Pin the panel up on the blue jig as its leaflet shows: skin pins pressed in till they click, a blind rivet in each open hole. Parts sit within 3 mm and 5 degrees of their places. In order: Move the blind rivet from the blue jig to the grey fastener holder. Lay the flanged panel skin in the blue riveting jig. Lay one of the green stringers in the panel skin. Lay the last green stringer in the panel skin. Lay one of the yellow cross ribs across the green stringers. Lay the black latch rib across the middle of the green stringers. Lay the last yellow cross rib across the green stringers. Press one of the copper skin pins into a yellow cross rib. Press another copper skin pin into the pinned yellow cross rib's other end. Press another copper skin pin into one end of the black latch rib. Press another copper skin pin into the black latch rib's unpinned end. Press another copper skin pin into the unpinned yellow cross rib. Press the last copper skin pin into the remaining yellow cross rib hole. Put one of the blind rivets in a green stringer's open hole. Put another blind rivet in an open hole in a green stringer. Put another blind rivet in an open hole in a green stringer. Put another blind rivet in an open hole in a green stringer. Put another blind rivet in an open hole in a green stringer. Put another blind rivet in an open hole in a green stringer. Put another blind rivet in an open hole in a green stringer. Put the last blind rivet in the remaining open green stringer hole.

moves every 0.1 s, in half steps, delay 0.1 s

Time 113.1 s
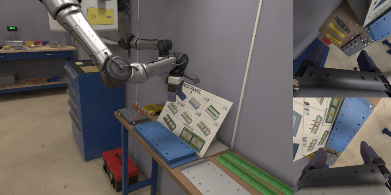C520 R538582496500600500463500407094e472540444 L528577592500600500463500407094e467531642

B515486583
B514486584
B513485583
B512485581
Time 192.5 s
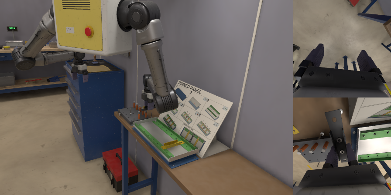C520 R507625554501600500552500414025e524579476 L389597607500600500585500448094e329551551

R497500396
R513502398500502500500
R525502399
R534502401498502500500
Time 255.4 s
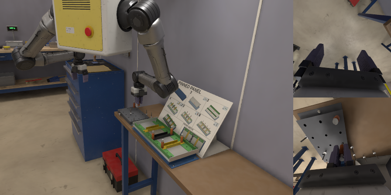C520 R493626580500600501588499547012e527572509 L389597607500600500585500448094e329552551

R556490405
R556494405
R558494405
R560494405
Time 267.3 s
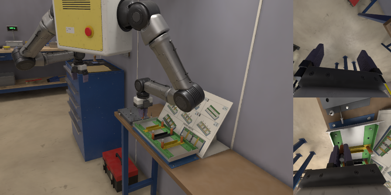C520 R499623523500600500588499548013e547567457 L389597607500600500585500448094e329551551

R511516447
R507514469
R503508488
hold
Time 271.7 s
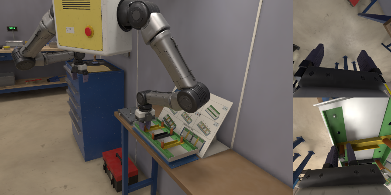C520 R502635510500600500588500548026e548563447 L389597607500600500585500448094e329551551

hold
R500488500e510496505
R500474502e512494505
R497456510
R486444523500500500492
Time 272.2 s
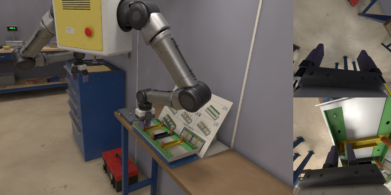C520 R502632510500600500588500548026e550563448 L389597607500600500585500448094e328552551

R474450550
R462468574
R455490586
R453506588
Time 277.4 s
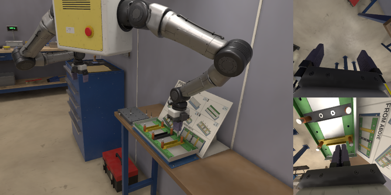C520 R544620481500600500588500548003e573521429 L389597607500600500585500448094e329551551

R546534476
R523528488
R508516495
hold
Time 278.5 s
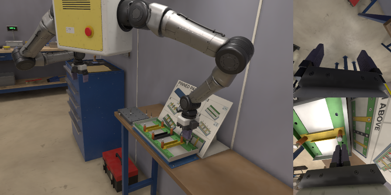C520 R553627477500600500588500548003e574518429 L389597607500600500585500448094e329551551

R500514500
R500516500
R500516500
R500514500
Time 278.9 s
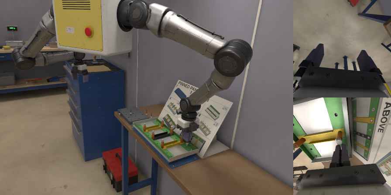C520 R553630477500600500588500548003e573520429 L389597607500600500585500448094e329551551

R500510500
R500508500
hold
hold
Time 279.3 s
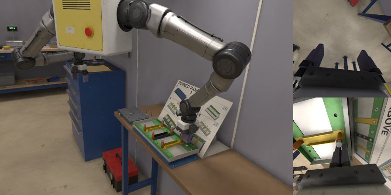C520 R553632477500600500588500548003e572523429 L389597607500600500585500448094e329551551

hold
R500506500
R500512500
R500512500
R500508500
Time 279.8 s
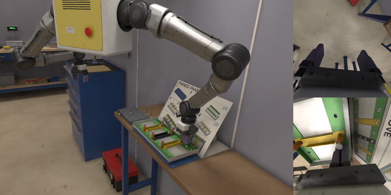C520 R553634477500600500588500548003e572524429 L389597607500600500585500448094e329551551

R500504500
R500502500500500500511
hold
hold
hold
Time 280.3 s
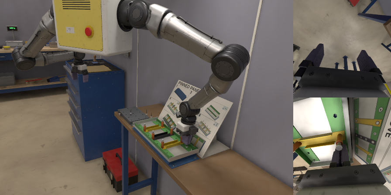C520 R553634477500600500588500548006e571524429 L389597607500600500585500448094e329551551

hold
hold
R500488500
R498472502500500500504
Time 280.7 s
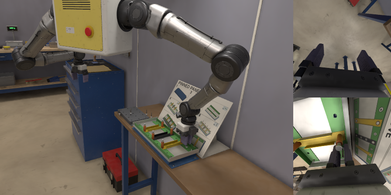C520 R553634477500600500588500548014e571525429 L389597607500600500585500448094e329551551

R495450512500502500500
R488434527500504500500
R478438552500506500500
R466454573500508500500
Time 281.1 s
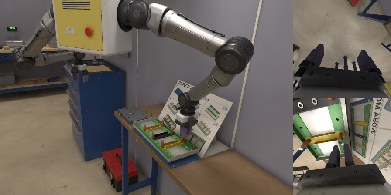C520 R551623481500600500589500546018e574518429 L389597607500600500585500448094e329551551

R458472590500508500500
R454486596500510500500
R454494598500512502500
R454498600500512500500e479586560
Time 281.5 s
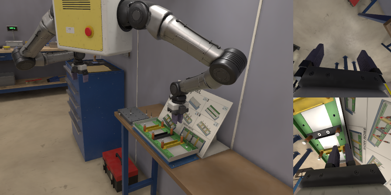C520 R542617501500600500592500540018e572529434 L389597607500600500585500448094e329551551

R454500600500512500500
R454500600500512500500
R454500598500514500500
R454502600502514500500
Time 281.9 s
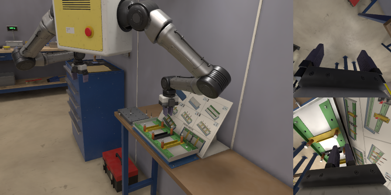C520 R532617523500600500595500531018e566548449 L389597607500600500585500448094e328552552

R456506598502512500500
R456510598500512500500
R456518596500510500500
R456526594500510500500
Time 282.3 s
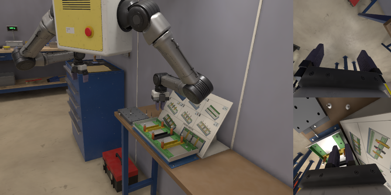C520 R522619544500600500598500521018e557562468 L389597607500600500585500448094e329552552

R461534586500510500500
R466538573502508500500
R476530548
R486520527
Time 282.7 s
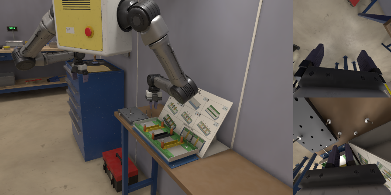C520 R514626562499600500599501515018e546569485 L389597607500600500585500448094e329552552

R497510512
R500504504500502500500
hold
hold
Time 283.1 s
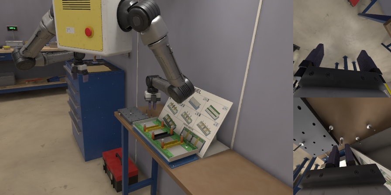C520 R513628564500600500599500514018e543570489 L389597607500600500585500448094e328552551

hold
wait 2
R499508506
R497518512
R497532514
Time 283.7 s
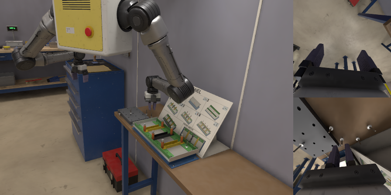C520 R513629565500600500599500514018e543570490 L389597607500600500585500448094e328552551

R497542512
R499538506
R500526502
R502512500
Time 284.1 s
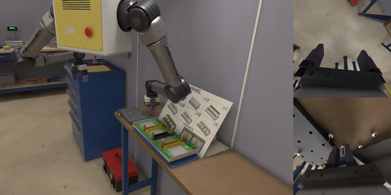C520 R512637567500600500599500514018e539572492 L389597607500600500585500448094e328552551

hold
R500500500
R500500500500498500482
hold
hold
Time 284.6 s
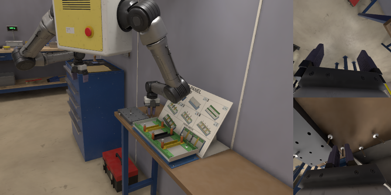C520 R512638567500600500599500515018e539572493 L389597607500600500585500448094e328552551

hold
hold
hold
hold
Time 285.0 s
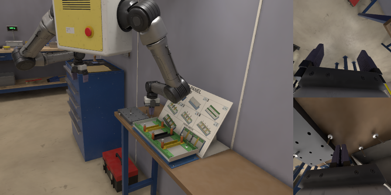C520 R512638567500600500599500515003e539572493 L389597607500600500585500448094e328552551

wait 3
R500490500
R500478500
R500456500
R500440500
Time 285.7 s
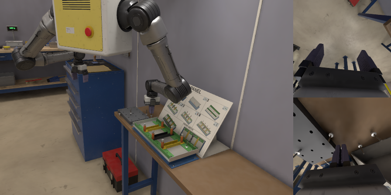C520 R512635567500600500599500515003e539571492 L389597607500600500585500448094e328552551

R500432500
R500434500
R500450500
R500470500
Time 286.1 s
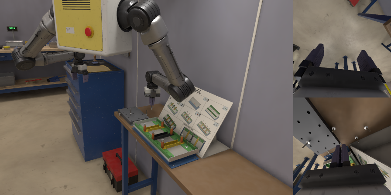C520 R512620567500600500599500515003e543569491 L389597607500600500585500448094e328552551

R500486500
hold
hold
hold
B501501497
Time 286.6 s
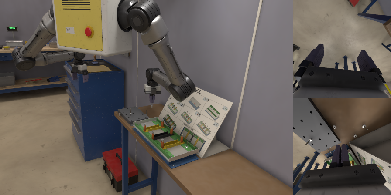C520 R512618567500600500599500515003e544569492 L389597607500600500585500448094e328552551

B503506489
B506512477
B510518464
B513524453
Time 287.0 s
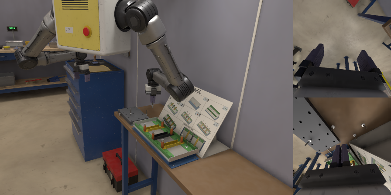C520 R514618567499600500599501511003e543569491 L392597612500600500583500444094e329552558

B515529444
B515534437
B514539431
B514542426
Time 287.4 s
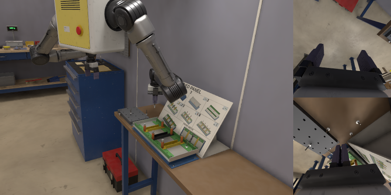C520 R517618566500600500600500493003e533569486 L406597632500600500571500430094e334552587

B513544424
B510544424
B506544426
B503541430
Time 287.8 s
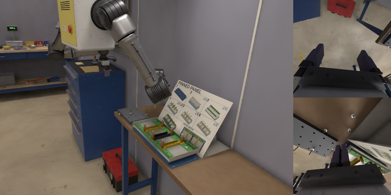C520 R518618563500600500595501470003e516569482 L424597653500600500553500415094e344552626

B502538436
B500533444
B498527453
B498520464
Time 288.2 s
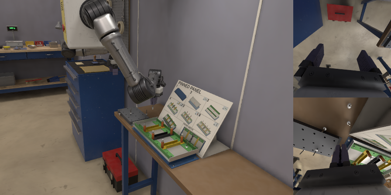C520 R514618559500600501588500453003e496569479 L440597665500600500537500407094e357552655

B498513475
B499506487
hold
hold
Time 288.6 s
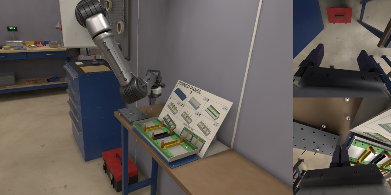C520 R513618557500600500585500447003e488569479 L445597667500600500531500405094e363552665

R500500500
hold
hold
hold
R500498498
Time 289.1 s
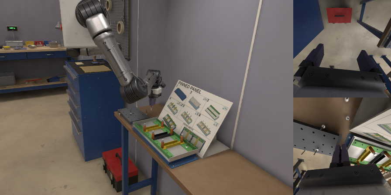C520 R513618557500600500585500447003e488569479 L445597667500600500531500405094e363552665

R499488494500502500500
R498480482500504500500
R494476454500508500500
R491478424500510500500
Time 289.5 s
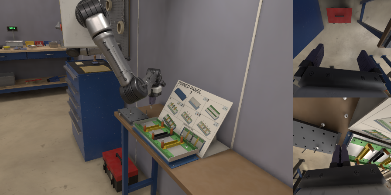C520 R512615554500600500584500445003e488568477 L445597667500600500531500405094e363552665

R490484403500514500500
R489490393500518500500
R487496391498520500500
R489500391498520500500
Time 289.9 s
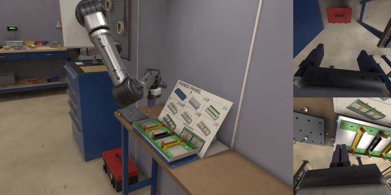C520 R510611532500600501577500436003e483564458 L445597667500600500531500405094e363552665

R495502390500522500500
R503500389500524500500
R511500391500524500500
R519500394500524502500
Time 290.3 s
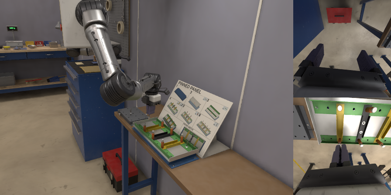C520 R509611508500600500564500424003e475554437 L445597667500600500531500405094e363552665

R529500395500522502500
R539500396500522500500
R548502402498522498500
R554506405498522498500
